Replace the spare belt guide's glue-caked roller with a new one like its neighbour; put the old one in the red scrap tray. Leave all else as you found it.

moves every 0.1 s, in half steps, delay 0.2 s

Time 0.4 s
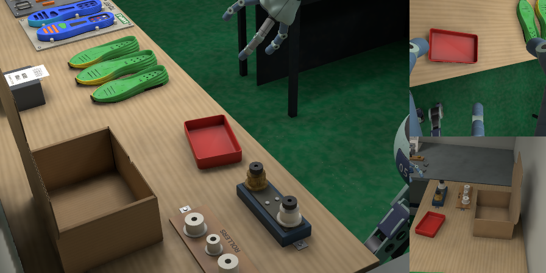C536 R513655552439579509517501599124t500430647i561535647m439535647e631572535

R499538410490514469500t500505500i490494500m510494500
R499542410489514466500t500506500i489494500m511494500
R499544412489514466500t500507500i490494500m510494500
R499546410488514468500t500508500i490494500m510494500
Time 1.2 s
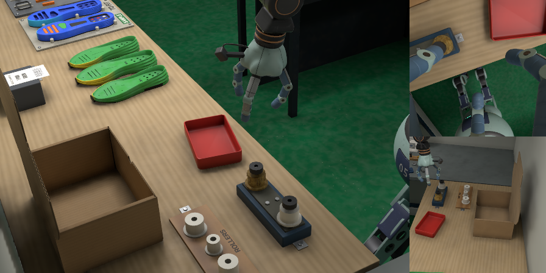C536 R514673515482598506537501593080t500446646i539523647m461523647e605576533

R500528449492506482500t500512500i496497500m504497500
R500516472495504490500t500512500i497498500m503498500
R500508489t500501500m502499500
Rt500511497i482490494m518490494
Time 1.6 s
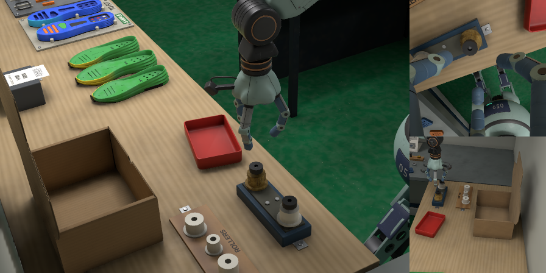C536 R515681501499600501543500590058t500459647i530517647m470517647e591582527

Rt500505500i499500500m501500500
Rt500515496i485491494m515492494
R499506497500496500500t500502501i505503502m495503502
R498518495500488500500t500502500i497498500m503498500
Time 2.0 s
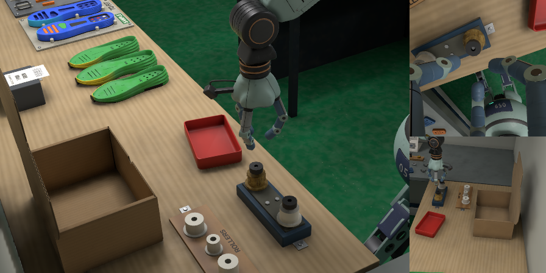C536 R515681501500600500544500590038t500469645i522513645m478513645e590583527

R496534492500482500500t500497502i508504503m492504503
R495550490500480500500i505503502
R496556492500486500500t500499501
R499556497
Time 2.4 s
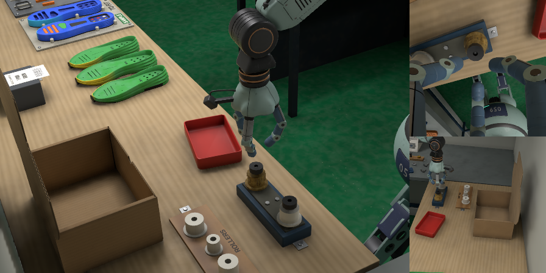C536 R514688499500600500533500594040t500470646i524513646m476514646e586585525

R500548500499498502500
R502536501
R502522501
hold
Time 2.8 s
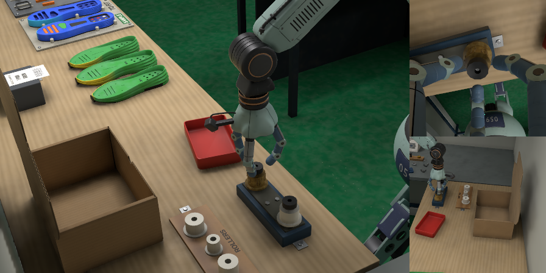C536 R514699499500600500530500595044t500470646i526515647m474515646e582588523

hold
Rt500501500i499499500
Rt500505500i495497500m504498500
hold
Rt500505500i495497500
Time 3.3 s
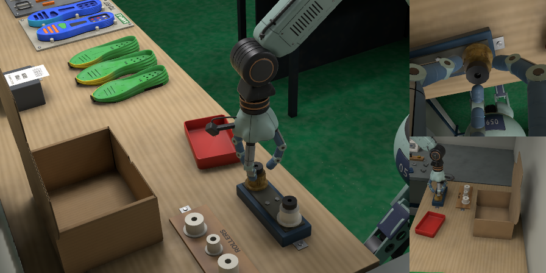C536 R514700499500600500530500595043t500470646i525515647m474515646e582588523

Rt500505500i495497500m504498500
Rt500505500i495497500
Rt500505500i495497500m503498500
Rt500502500i499500499m504498500
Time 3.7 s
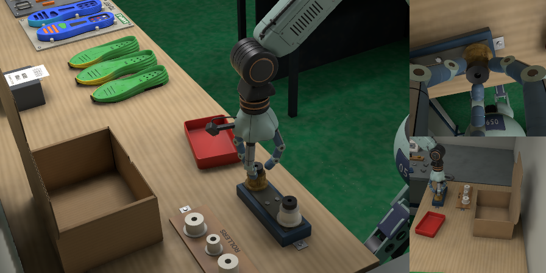C536 R514700499500600500530500595032t500476646i520511647m478513646e582588523

Rt500499500i500500499
Rm504498500
Rt500505498i494496498m503498498
Rt500512496i486492494m511493495
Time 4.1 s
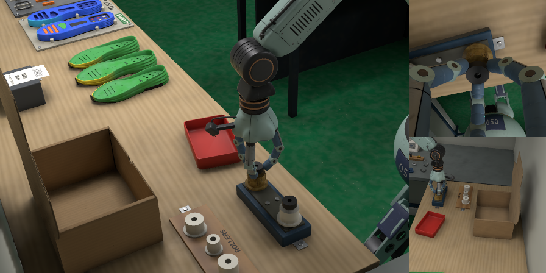C536 R514700499500600500530500595026t500479647i518510647m482510646e582588523

Rt500514494i483490491m514492492
R500500500500492500500i484491492
R500500500500478500500
R500500500500476500500t500512495m514492493
R500500500500482500500i484489491m516492492
R502500501500488500500t500514494i483487490m519492491
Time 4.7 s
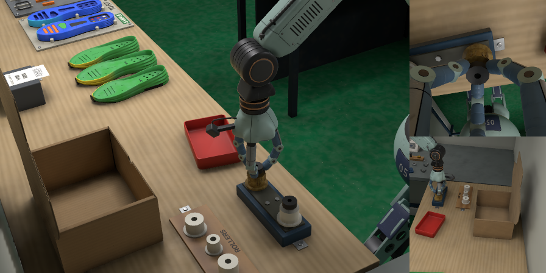C536 R514700499500600500521500598024t500480646i516511646m482509646e582588523

R502500501498490499500t500516492i482485488m522492488
R502500501498490499500t500517492i482484488m523492488
R502500501501490498500
R503500499501490498500m523493488
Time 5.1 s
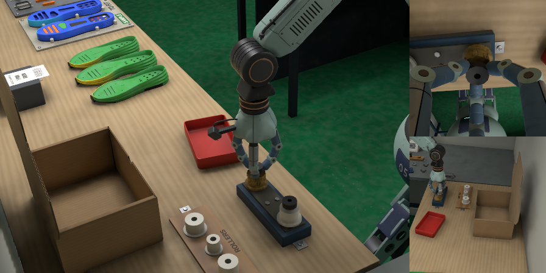C536 R514700499500600500512501599023t500480646i515512646m481508646e582588523

R503500499500490500500
R502500501500490500500i483482488m524495488
R502500501500488500500
R502500501500488500500
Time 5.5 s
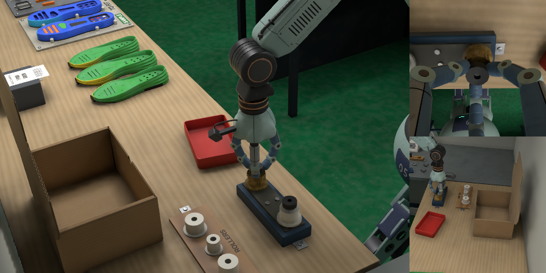C536 R514700499500600500506500600023t500480646i514512646m481507646e581588523

R502500501500488500500t499517492i484481488m524496488
R503500499500486500500
R503500499500486500500t499517492i485480488m525497488
R502500501500484500500
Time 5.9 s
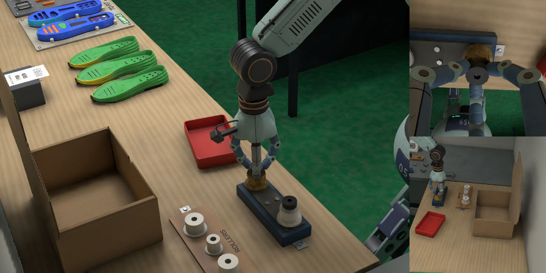C536 R514700499500600500498500600023t500480646i514512646m481507646e581588523

R502500501500480500500
R502500501500478500500
R500500500500478500500
R498500499500484500500t499517492i479486487m519491489
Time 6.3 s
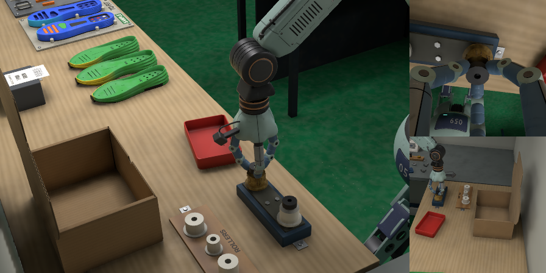C536 R514700499500600500485500599023t500480646i518509646m484511646e582588523

Rt499517492i477488487m517490490
R498500499500498500500
hold
Rt499517492i476489487m517489490
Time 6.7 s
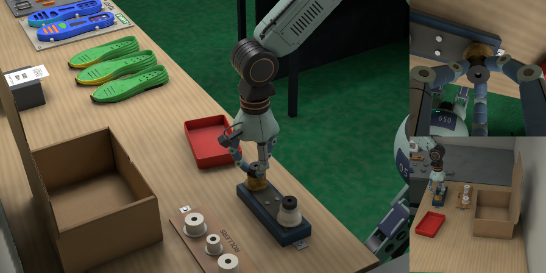C536 R514700499500600500475500597023t500480646i519507646m486512645e582588523

R498500499500496500500t499516493i477490488m515489491
R498500499500492500500
R498500499500486500500t499515493i479490488m515490491
R498500499500480500500
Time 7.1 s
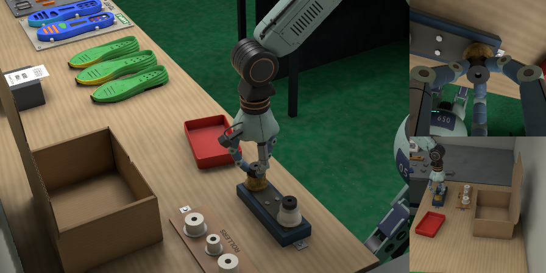C536 R514700499500600500474500596023t500480646i519508646m486512645e582588523

R498500499500474500500t499514493i480490489m515491491
R500500500501468498500
R500500500501458498500
R500500500500446500500
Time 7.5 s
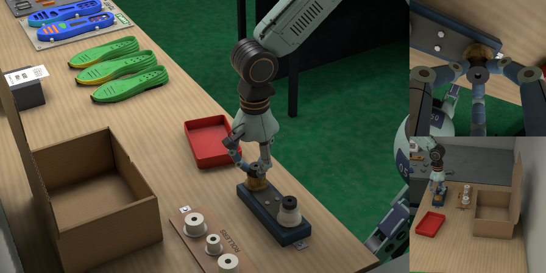C536 R514700498500600500457500590023t500481646i517510646m483511646e581588523

R500500500498426499500
R500500500498408499500
R500500500500396500500
R500500500500394500500
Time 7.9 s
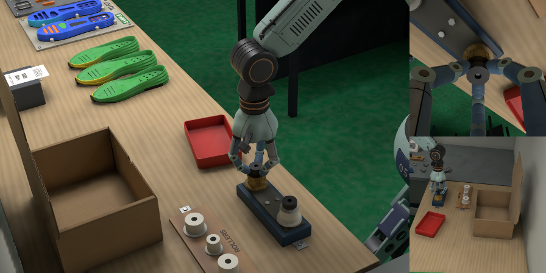C536 R514700498500600500420500560023t500481646i517510646m483510646e581588523

R500500500498394499500
R500500500498394499500
R500500500500392500500
R500500500500392500500
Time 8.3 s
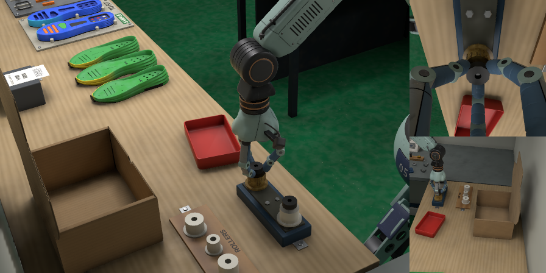C536 R514700498500600500400500494023t500481646i517511646m483511646e582588523

R500500500500392500500t499513494m517492492
R500500500500394500500
R500500500501394498500
R500500500501392498500
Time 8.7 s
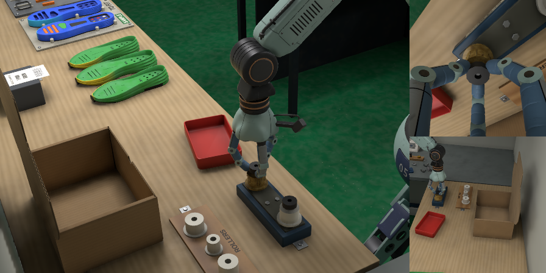C536 R514700499500600500445500417023t500481646i517511646m483511646e582588523

R500500500498394499500
R500500500498392499500
R500500500500394500500
R500500500500392500500
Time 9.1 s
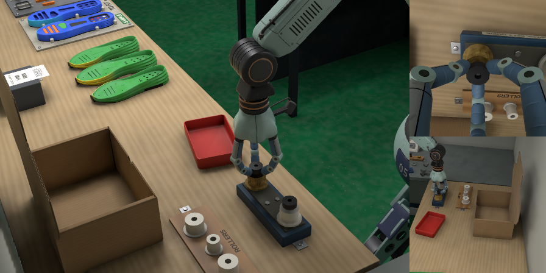C536 R514700499500600500522500403023t500481646i517511646m483511646e581588523

R500500500500392500500
R500500500498392499500
R500500500498394499500
R502500501500394500500
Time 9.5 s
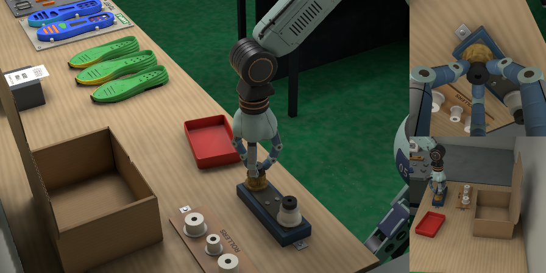C536 R514700499500600500587500450023t500481646i517511646m483511646e581588523

R502500501500422500500
R500500500500466500500
hold
hold
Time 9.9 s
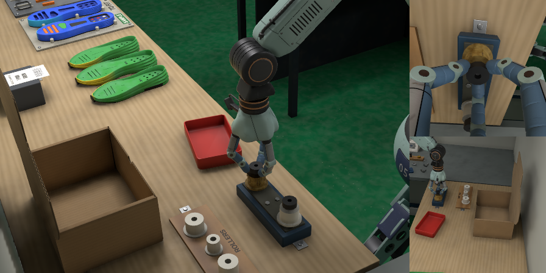C536 R514700499500600500600500510023t500481646i517510646m483510646e582588523

Rt499509496i487492493m512495495
R502500501500504500500t500503499i496498498m504498499
R502500501500520500500t500499500i501501500m499501500
R500500500500540500500t500497500i503502500m497502500
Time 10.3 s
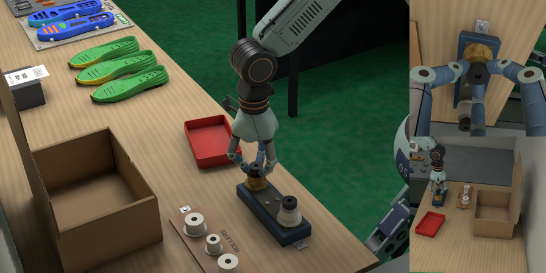C536 R514700499500600500599500513024t500480646i517510646m483511646e581588523

R500500500500568500500t500497500i503502500m497502500
R500500500500590500500
R500500500502600501500i501501500
R500502500502602501500t500499500i501501500m499500500
